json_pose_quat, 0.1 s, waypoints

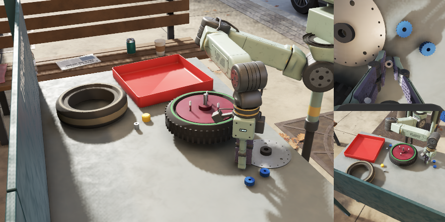R 597 201 902, 0 0 -100, 58 81 0, 13. Camera 1036 962 1547, -25 -83 -49, -95 31 -4
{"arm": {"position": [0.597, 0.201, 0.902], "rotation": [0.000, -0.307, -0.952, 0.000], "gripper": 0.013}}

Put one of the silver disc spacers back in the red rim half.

{"arm": {"position": [0.596, 0.198, 0.929], "gripper": 0.000}}
